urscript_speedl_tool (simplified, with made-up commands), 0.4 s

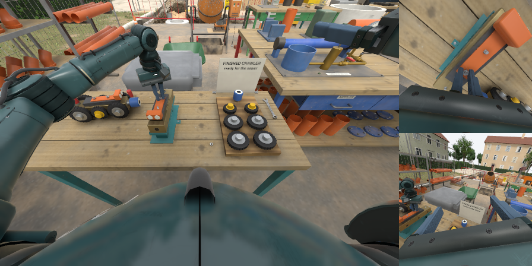R 276 43 325, -35 7 93, 86 -36 35, 110. L -167 332 480, 0 100 1, -88 0 -48, 12. Base. Head 0 50. Camera 1295, 0 77 64, 100 0 0

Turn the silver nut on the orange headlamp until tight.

right: speedl(in_tool([0.000, 0.000, 0.000, 0.00, 0.00, 0.00]), a=5)
right: rq_move(0)
left: speedl(in_tool([0.000, 0.000, 0.001, -0.01, -0.01, 2.20]), a=5)
left: rq_move(255)
set_base([0.000, 0.000, 0.000])
set_head([0.00, 0.00])
